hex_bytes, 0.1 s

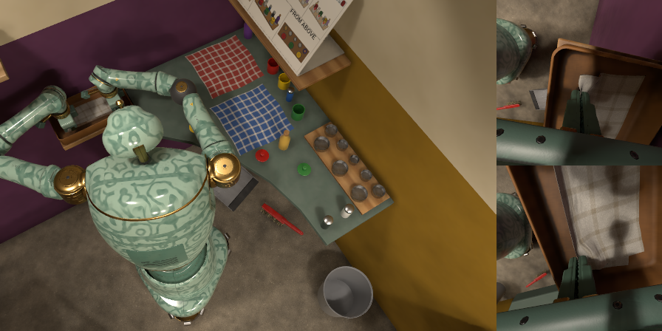R -473 1411 871, -2 100 5, -50 -6 86, 2. L -631 1411 781, -3 100 5, -51 -6 86, 2. Base. Camera 1451, 3 91 41, 100 -3 0

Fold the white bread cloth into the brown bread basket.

8057FD805804807800E46800800800800800800FC8800800800
